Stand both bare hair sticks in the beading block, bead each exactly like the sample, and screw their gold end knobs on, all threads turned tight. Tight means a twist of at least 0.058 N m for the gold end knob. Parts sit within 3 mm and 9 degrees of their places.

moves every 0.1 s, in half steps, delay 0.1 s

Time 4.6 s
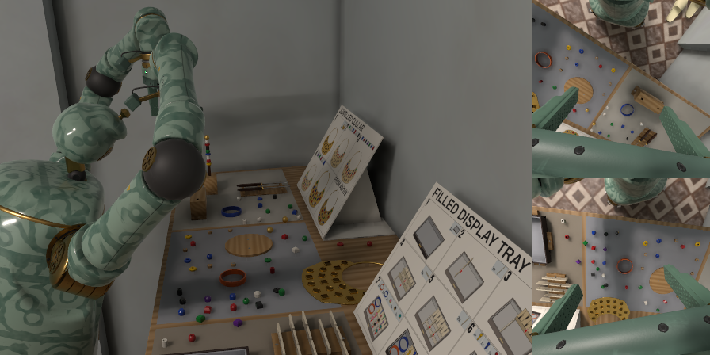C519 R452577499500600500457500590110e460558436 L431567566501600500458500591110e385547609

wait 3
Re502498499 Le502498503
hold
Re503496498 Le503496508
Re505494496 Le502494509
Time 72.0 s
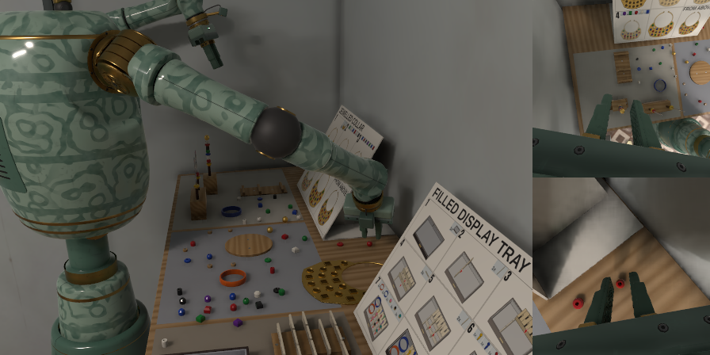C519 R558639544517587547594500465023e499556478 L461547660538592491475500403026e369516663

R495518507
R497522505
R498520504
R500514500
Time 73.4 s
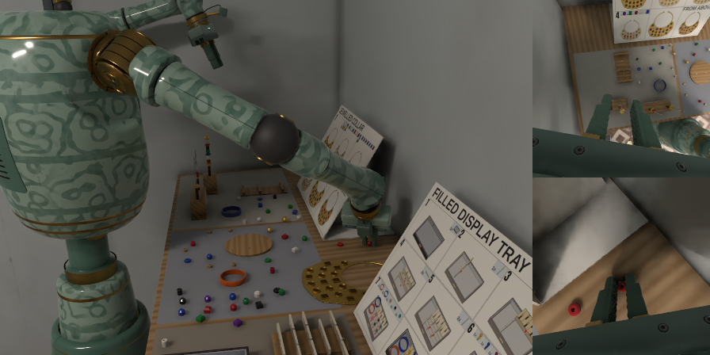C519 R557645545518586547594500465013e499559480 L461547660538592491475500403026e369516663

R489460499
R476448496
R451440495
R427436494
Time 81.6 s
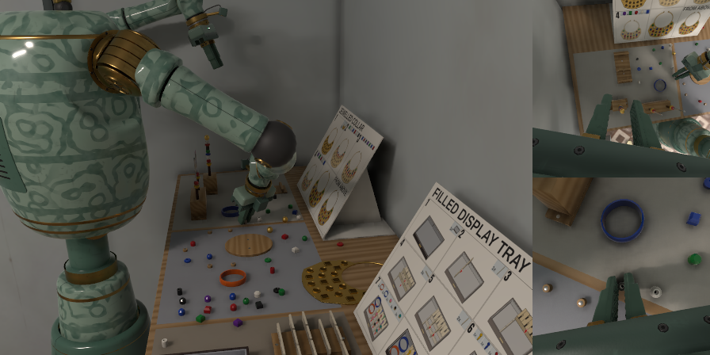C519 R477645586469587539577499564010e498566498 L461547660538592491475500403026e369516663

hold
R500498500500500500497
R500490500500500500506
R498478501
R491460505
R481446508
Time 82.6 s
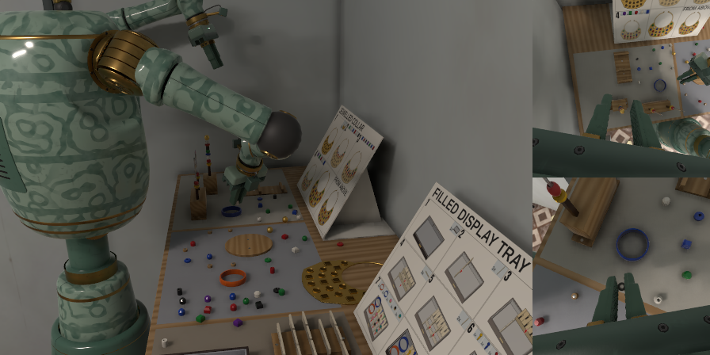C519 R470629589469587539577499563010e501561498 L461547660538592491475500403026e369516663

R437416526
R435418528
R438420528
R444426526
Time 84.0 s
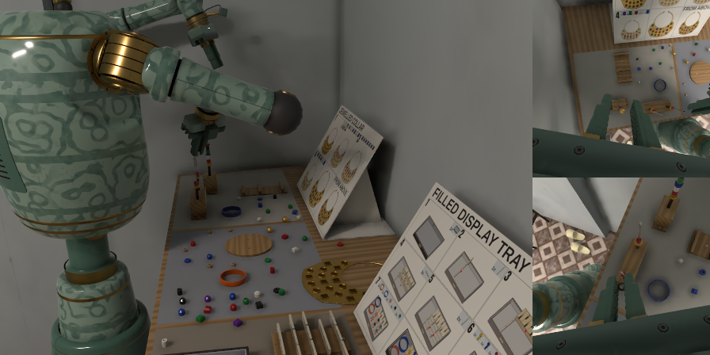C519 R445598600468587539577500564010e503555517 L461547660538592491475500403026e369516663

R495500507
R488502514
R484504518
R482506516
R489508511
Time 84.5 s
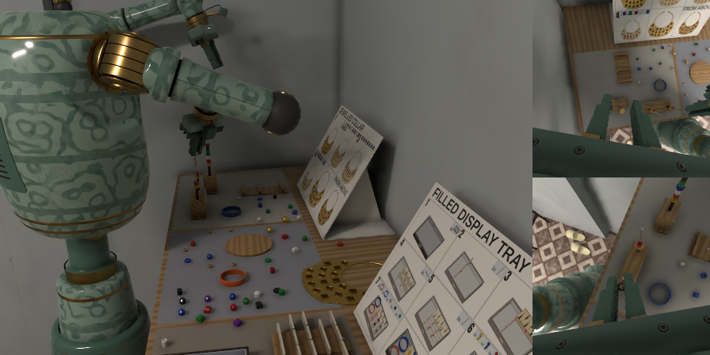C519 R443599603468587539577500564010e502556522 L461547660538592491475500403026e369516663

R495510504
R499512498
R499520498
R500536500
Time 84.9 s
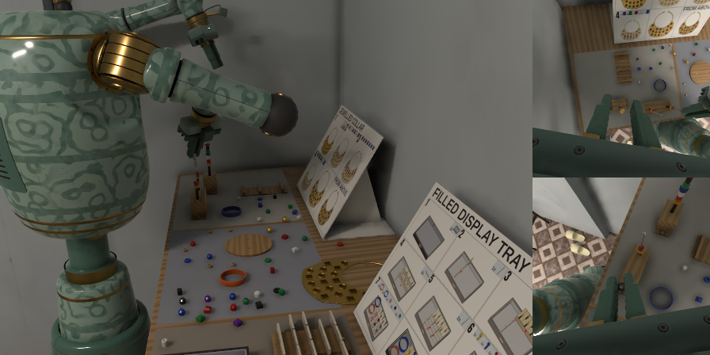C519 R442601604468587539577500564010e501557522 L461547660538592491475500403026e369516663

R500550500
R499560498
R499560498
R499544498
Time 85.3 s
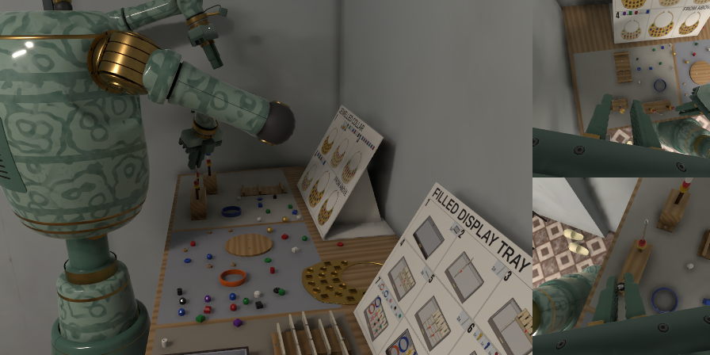C519 R442611604468587538577500564010e499562521 L461547660538592491475500403026e369516663

R500528497500500500513
R500514497
hold
R500498500
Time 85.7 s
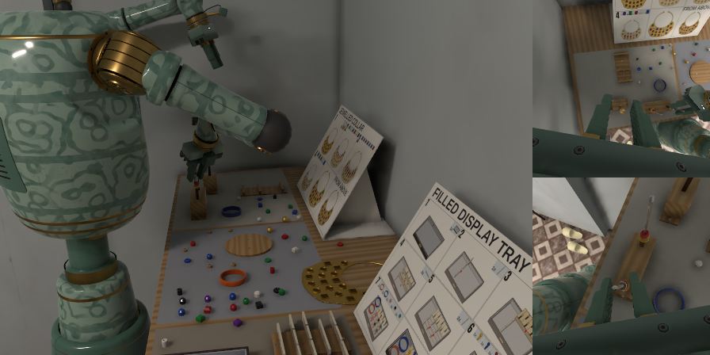C519 R442618603468587539577500564023e497566520 L461547660538592491475500403026e369516663

hold
hold
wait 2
R505496493
R510492484
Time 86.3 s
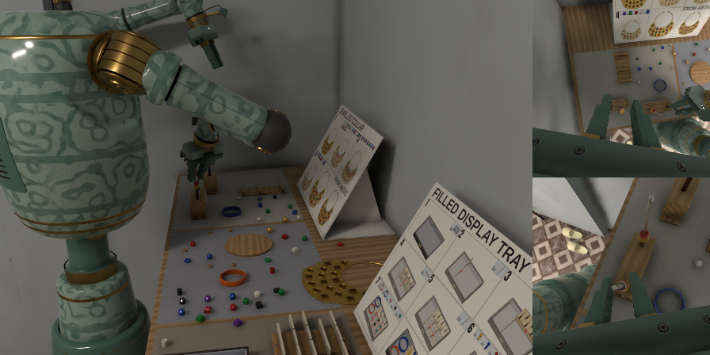C519 R442618603468587539577500564023e497565520 L461547660538592491475500403026e369516663

R514492466500498500500
R515494445500494500500
R510498421501488502500
R506504404502480503500
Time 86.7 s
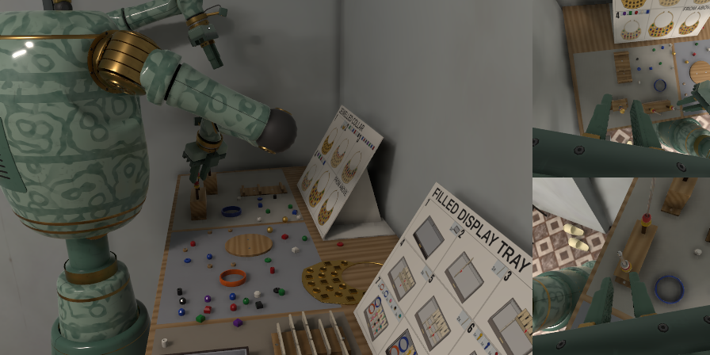C519 R445616595467586538575500566023e500564513 L461547660538592490475500403026e369516663

R500508393502474503500
R498510390502470503500
R497512388502468506500
R495512387502466506500
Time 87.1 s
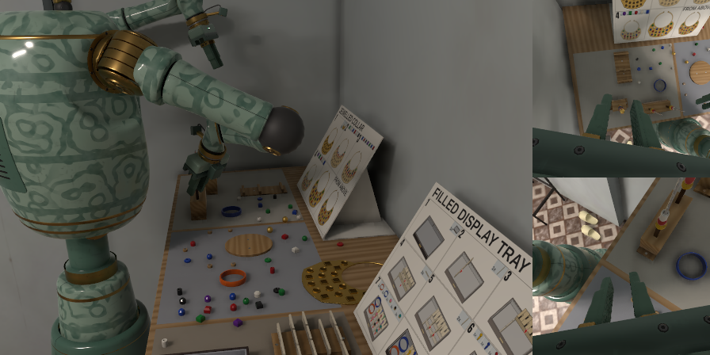C519 R446618573459585533561499579023e502559494 L461547660538592490475500403026e369516663

R495512387502464506500
R497512386502462506500
R496514384501462507500
R496512384501460507500
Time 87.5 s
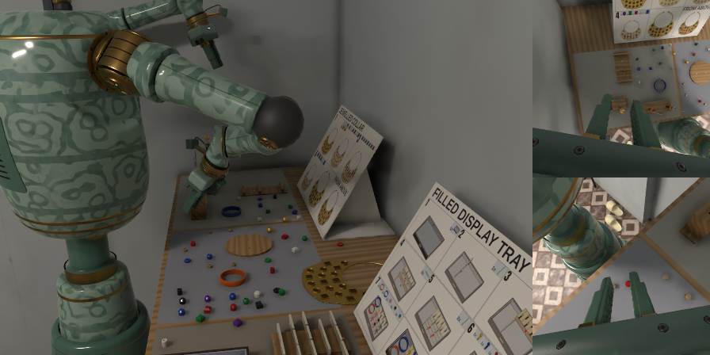C519 R445621549448582523539499592023e501551476 L461547660538592490475500403026e369516663

R496512384501458507500
R498514384501458507500
R498514384498458507500
R497514383498458507500
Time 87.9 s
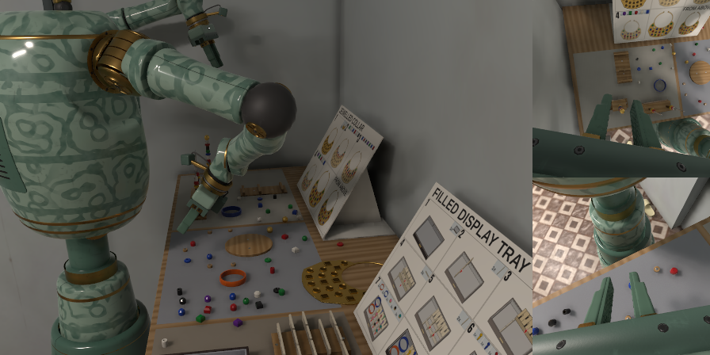C519 R445624525440580508512499599023e497542463 L461547660538592490475500403026e369516663

R497512383498458507500
R497512383498458507500
R500514383498458507500
R499514382498460507500
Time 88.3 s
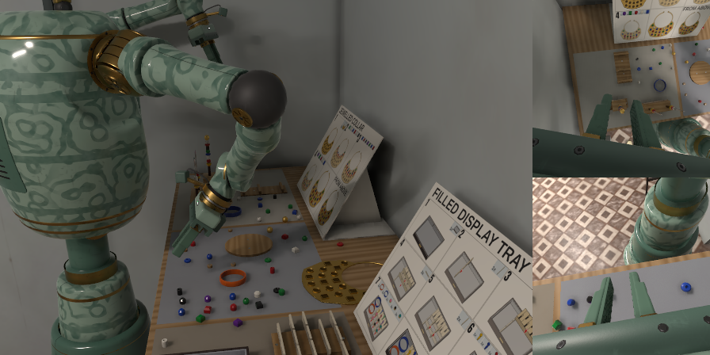C519 R444626501437577489482500598023e493536455 L461547660538592491475500403026e369516663

R500512383497462505500
R500514383495462507500
R500514383497464505500
R500516383497466505500
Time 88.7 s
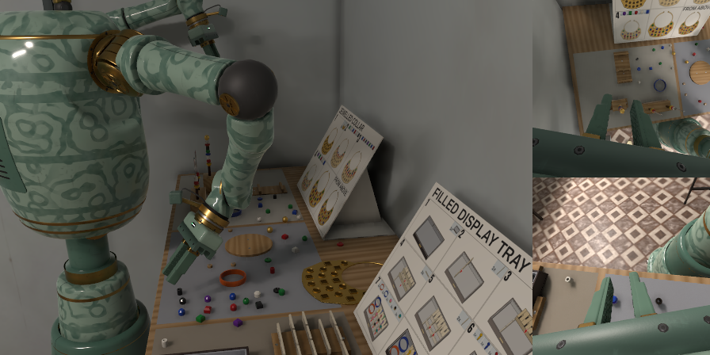C519 R444630474439573469454499589023e488530449 L461547660538592491475500403026e369516663

R501518390495470504500
R501520400497476502500
R501522420497482502500
R500526444497486500500
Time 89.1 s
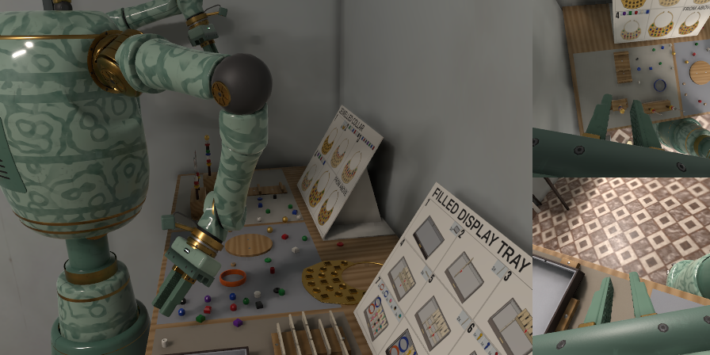C519 R444634453444571458439499580023e487529448 L461547660538592491475500403026e369516663

R501526472
R501522492
R499514498
hold
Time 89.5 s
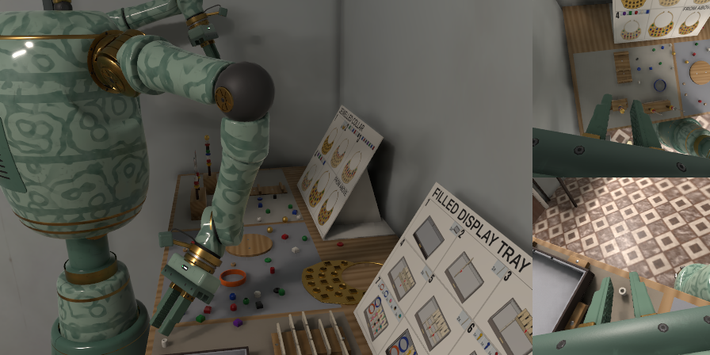C519 R444639450446571455437500577023e488532449 L461547660538592491475500403026e369516663

R500500500
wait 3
R502506499
R502512499
R500518497
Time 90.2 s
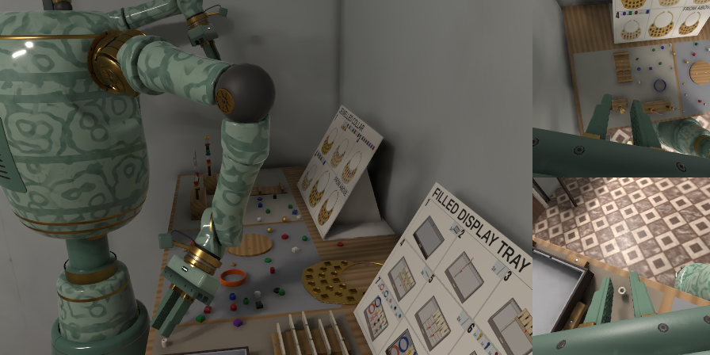C519 R444639450446571455437500577023e488533449 L461547660538592491475500403026e369516663

R500522497
R502522499
R500514500
R500506500
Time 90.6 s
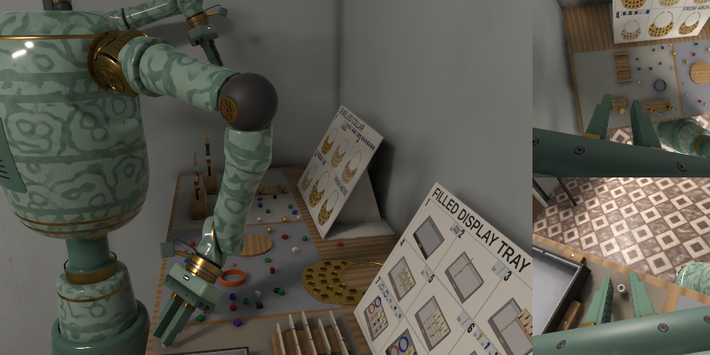C519 R444644449446571455437500577023e489537451 L461547660538592491475500403026e369516663

hold
hold
R500500500501500502485
hold
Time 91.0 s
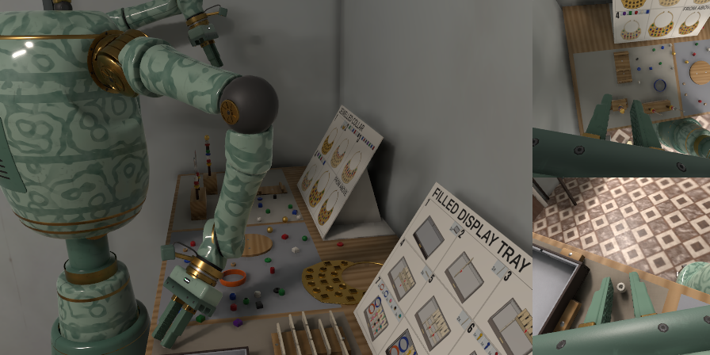C519 R444645449445571455437500577009e489538451 L461547660538592491475500403026e369516663

hold
hold
R499498498
R499488498
R498478501
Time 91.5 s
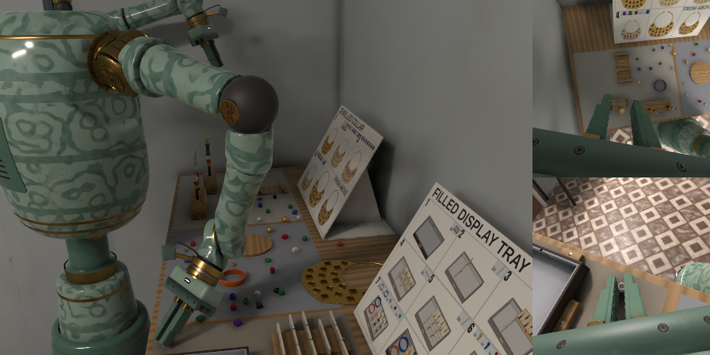C519 R444644449445571456437499577010e489538451 L461547660538592491475500403026e369516663

R500468513
R499462528499502498500
R500460556499506498500
R500460578498508501500
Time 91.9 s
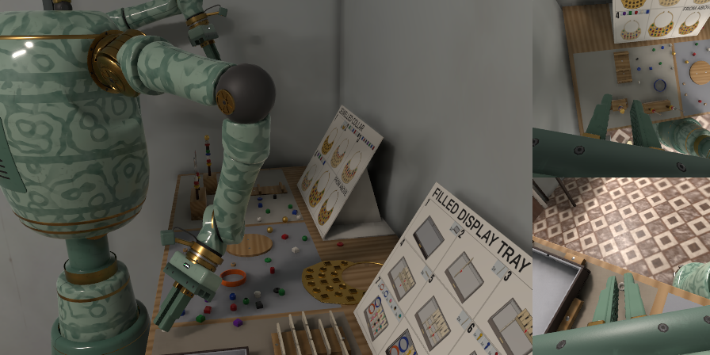C519 R444637453445571456437500578010e488533449 L461547660538592491475500403026e369516663

R500462597500510503500
R499464605501512502500
R501466608500514500500
R499466610500514500500
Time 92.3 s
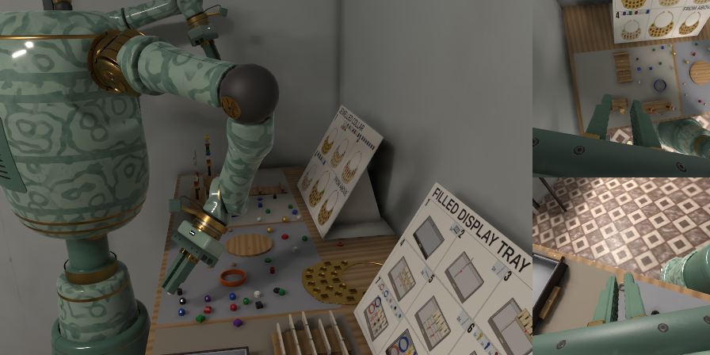C519 R445628476441571461445500583010e490534452 L461547660538592491475500403026e369516663

R499466610500516500500e526526540
R501466611500516500500e530524545
R502466613500516500500
R498466608500516503500
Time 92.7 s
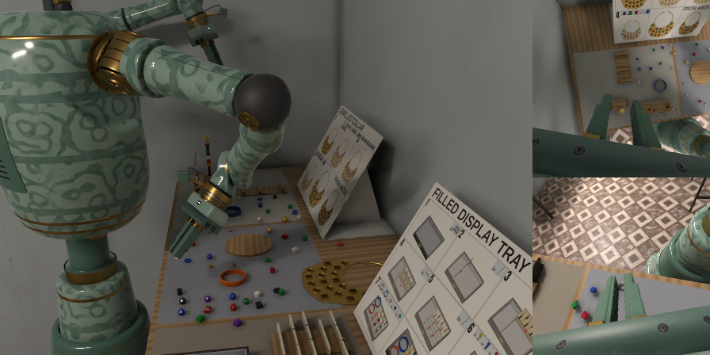C519 R445621500438571467454501589010e496540461 L461547660538592491475500403026e369516663

R499468610501518502500
R499468610501518502500
R499470610501518502500
R501472611500518500500
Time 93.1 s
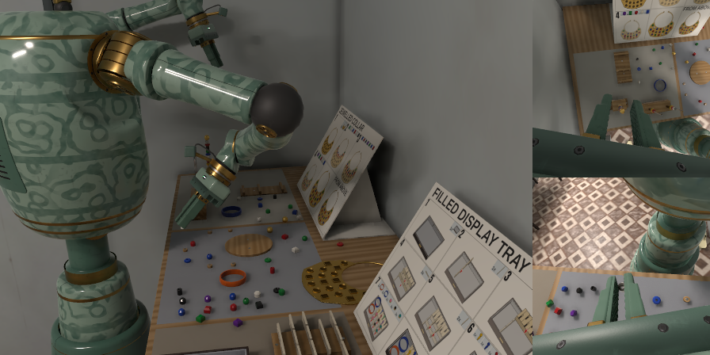C519 R445615520434571474463500593010e500544470 L461547660538592491475501403026e369516663

R502474613502518499500
R500474614503520500500
R500476614501520502500
R502478613500518500500
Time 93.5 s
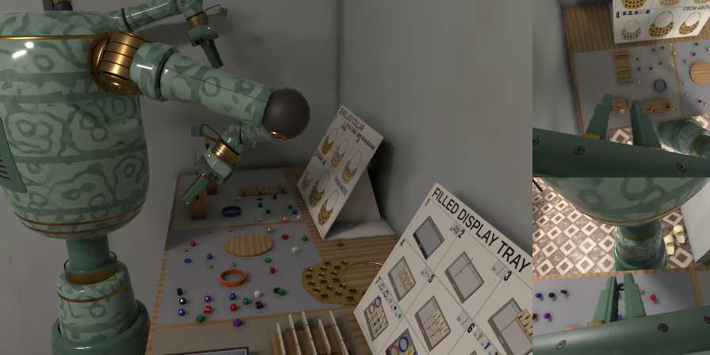C519 R445609543431571483476500597010e504549484 L461547660538592491475501403026e369516663

R502480613502518499500
R500480614503518500500
R500482614503518500500
R502482616502518499500
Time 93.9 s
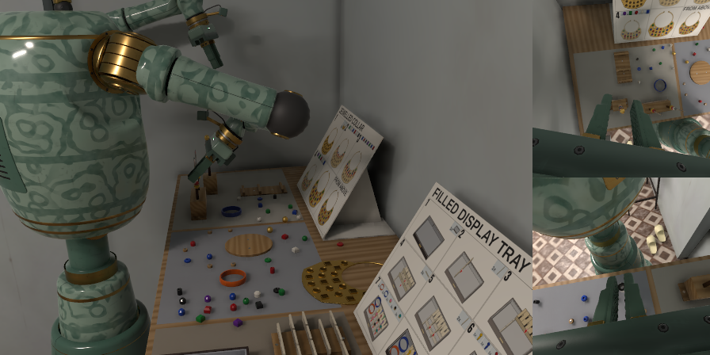C519 R446604567430570491488500599010e505553501 L461547660538592491475501403026e369516663

R502482616502516499500
R502484616500516500500
R503484614502516499500
R502484613502514499500
